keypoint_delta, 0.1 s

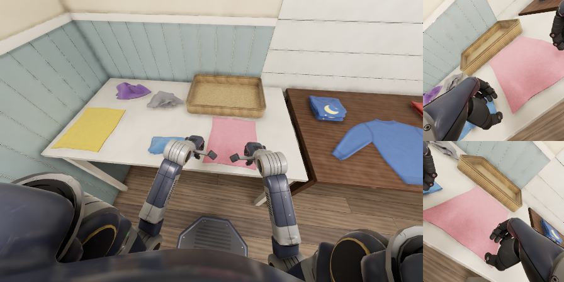R 161 575 306, -3 100 5, 9 -5 99, 31, tips 14 24 124, 21 70 125, 4 70 126, -12 71 122, -28 72 109. L -57 574 337, 5 100 4, -19 5 -98, 32, tips 15 -23 125, 21 -70 125, 4 -70 125, -13 -71 122, -27 -73 109. Base. Head 8 55. Camera 662, 0 82 57, 100 0 0

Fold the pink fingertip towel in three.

R498500500500500496501499505t500501500i500500500m500500500r500500500l500499500 L498500500502500505500501496t500501500i500500500m500501500r500500500l500500500 B500468497 E500500
